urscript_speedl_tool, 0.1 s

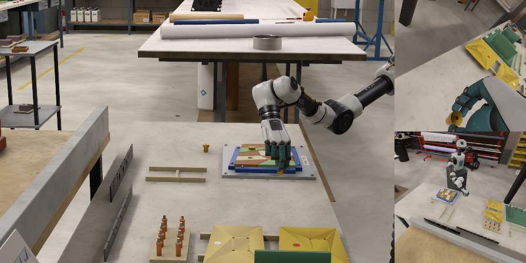R 252 606 1819, 1 100 0, 22 -1 -98, 18, tips 15 28 125, 24 62 126, 6 61 126, -10 41 62, -21 39 56. Base. Camera 1473, 0 27 96, 100 -1 0

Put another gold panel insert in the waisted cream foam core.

speedl(in_tool([0.000, 0.000, 0.000, 0.00, 0.00, 0.00]), a=5)
rq_move(246)
set_thumb([0.000, 0.000, 0.000])
set_index([0.000, 0.000, 0.000])
set_middle([0.000, 0.000, 0.000])
set_ring([0.000, 0.000, 0.000])
set_little([0.000, 0.000, 0.000])
set_base([0.000, 0.000, 0.00])
